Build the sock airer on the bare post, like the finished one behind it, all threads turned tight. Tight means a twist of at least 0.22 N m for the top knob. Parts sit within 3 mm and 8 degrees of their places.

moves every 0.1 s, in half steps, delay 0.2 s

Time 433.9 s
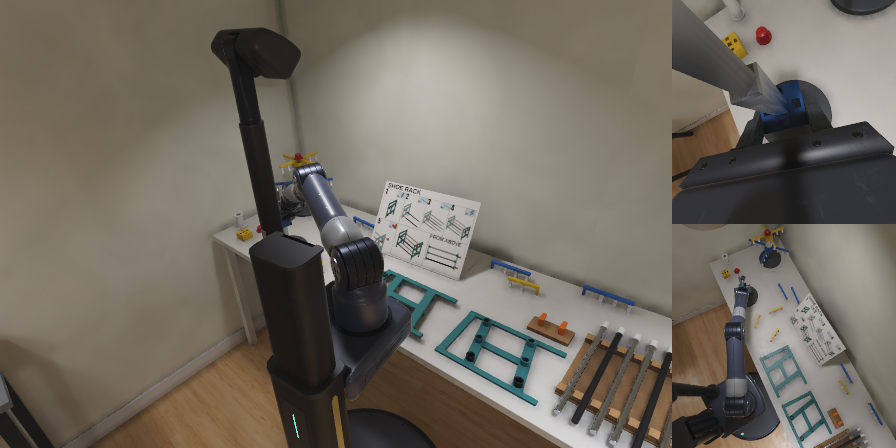C529 R422711640466579551583500555055e468623541

hold
R505486491
R511468481
R529452466498504499500
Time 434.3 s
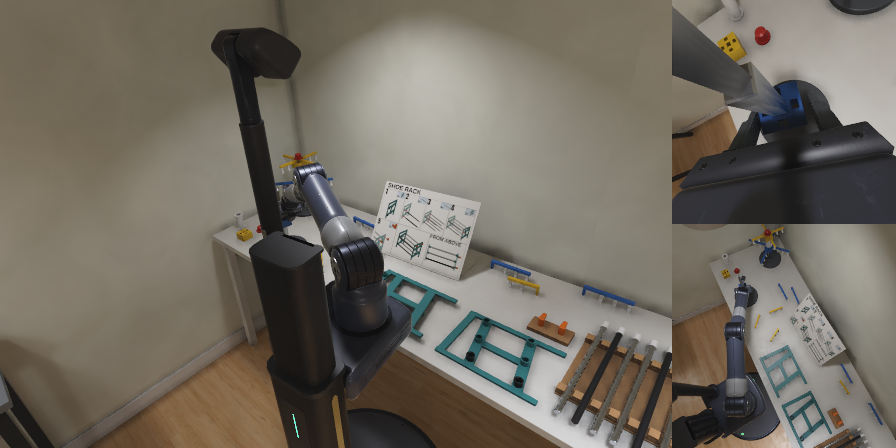C529 R423711640466580550583500555067e468622541

R551442452496510499500
R573452450493520495467
R597478454489532494500
R608500460487542495500
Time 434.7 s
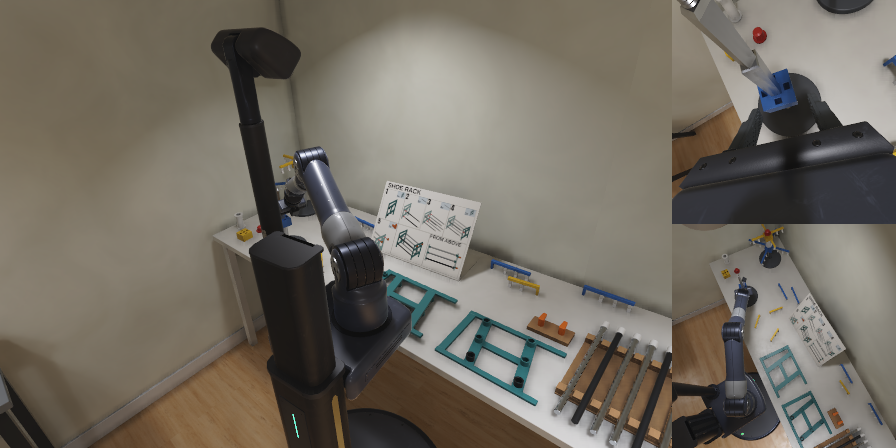C529 R433700631472581551588500548062e473604535

R611508461485546495500
R613510462485544495500
R614512460484544497500
R612512459484546498500
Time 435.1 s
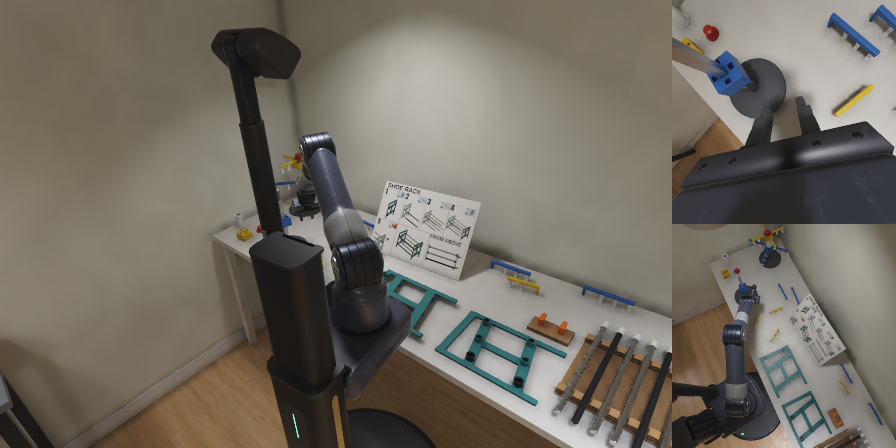C529 R457701622490587548598501518034e479595531

R610510460484546498500
R608508460483544500500
R608508460484544503500
R606510457484544503500
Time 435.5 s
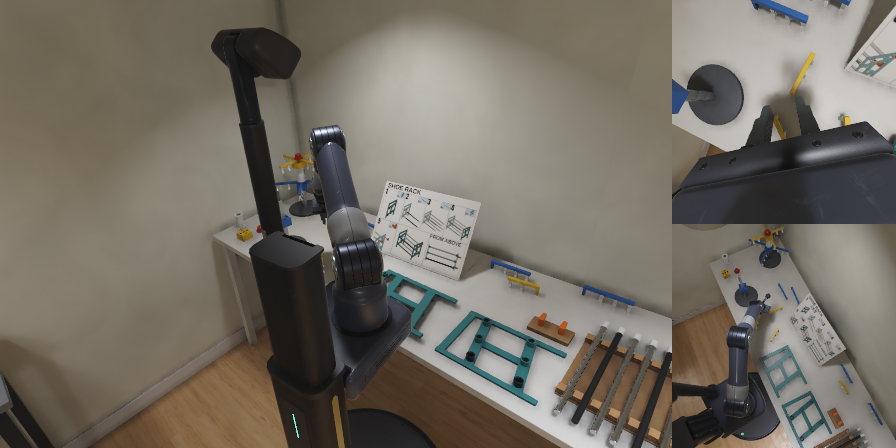C529 R481703613505593537599501484034e488591530

R606510457486544504500
R606508457485544505500
R604508458485542507500
R602508458487544508500
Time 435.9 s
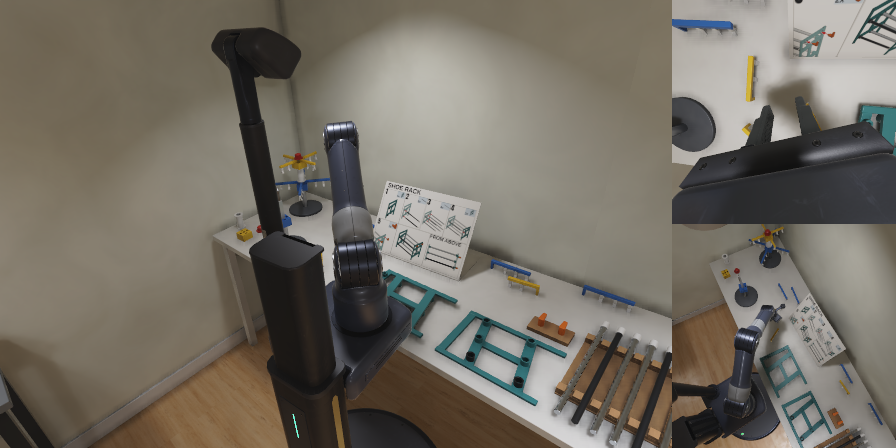C529 R504706604512596524588501452034e498589530

R600508457488544509500
R585506464491536507500
R564506474494526506500
R536502483497516503500
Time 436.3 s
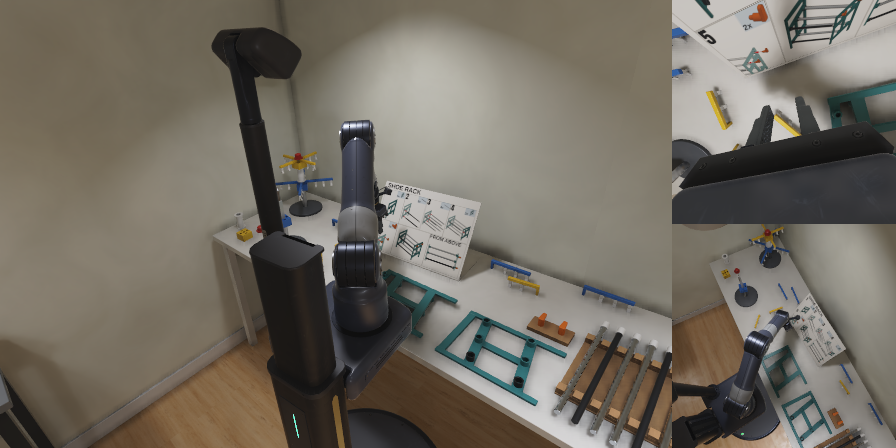C529 R525708595511599511568501427034e510590529

R513498492
hold
R501498498
hold
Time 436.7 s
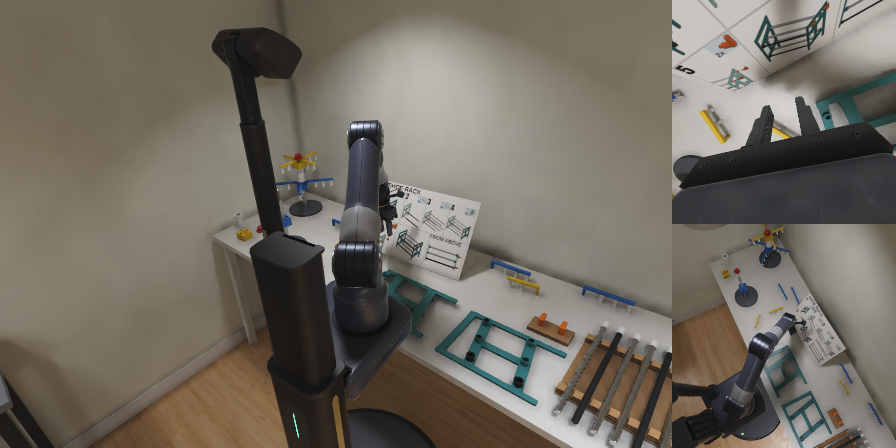C529 R530708593510599509563500422034e512590529

hold
hold
R499500497
hold
hold
R501498498
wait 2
B501494500
B502484500
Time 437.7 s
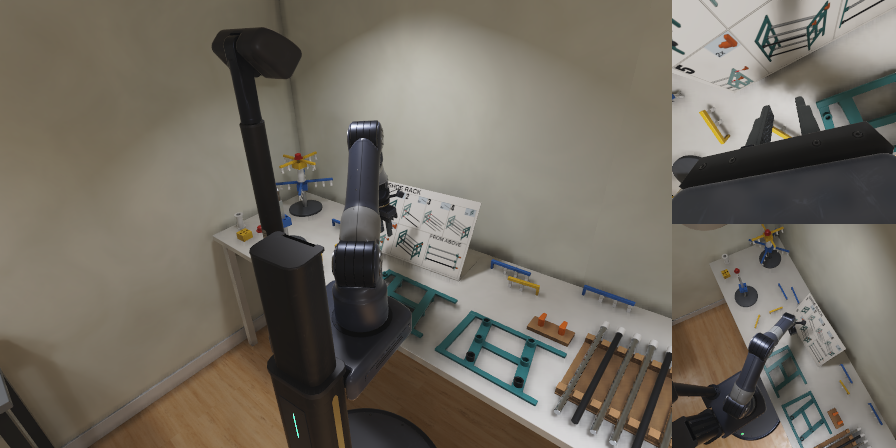C529 R530708593510599509563500422034e512590529

B503472500
B504462500
B505453500
B505446500
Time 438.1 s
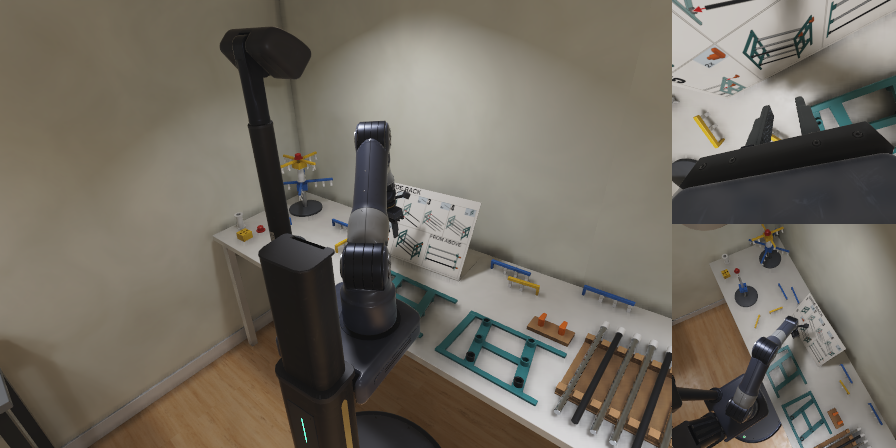C529 R539708587510599509563500422034e522590523

B506441500
B507438501
B507436501
B506437500
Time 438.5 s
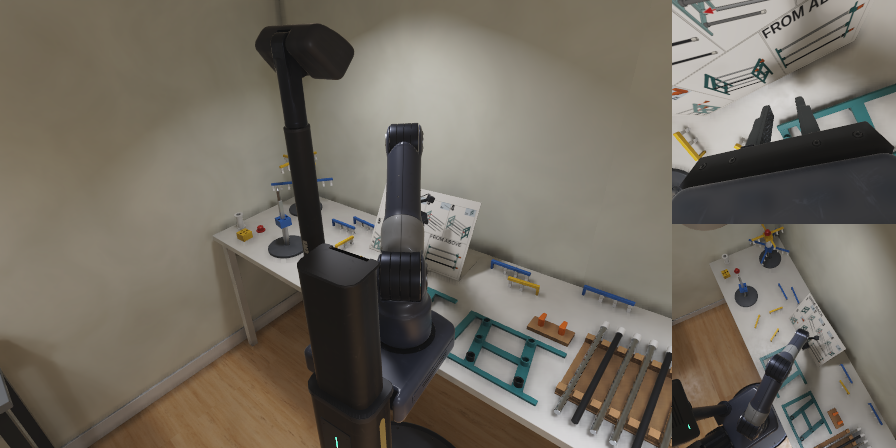C529 R561708574510599509563500422034e544590509

B506439500
B506444500
B505451500
B504460500
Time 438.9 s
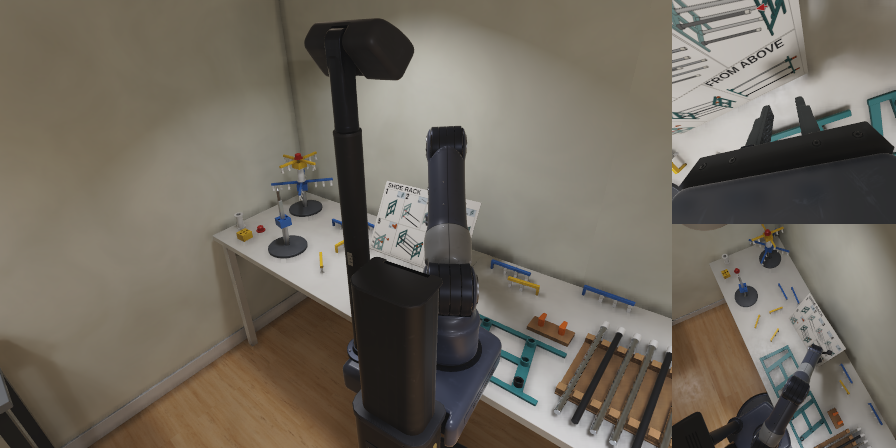C529 R584708559510599509563500422034e567590495

B503469500
B502479500
B501491500
hold
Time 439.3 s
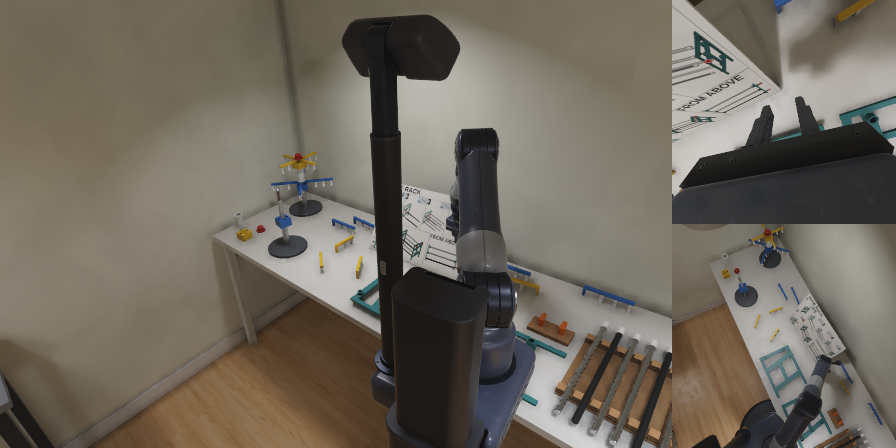C529 R596708551510599509563501422034e579590487

hold
hold
hold
R521500488499508504500
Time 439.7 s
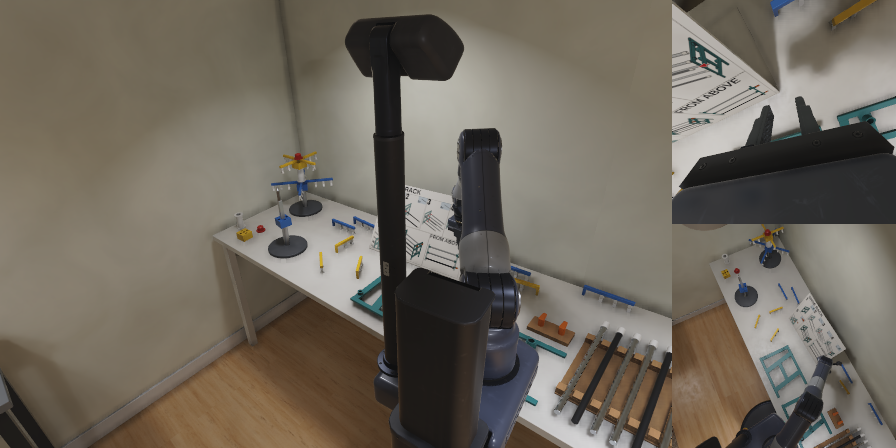C529 R596708552510599509563500422034e579590487

R545502480496520505500
R575504469495532509500
R594506463493540513500
R604508458493542514500
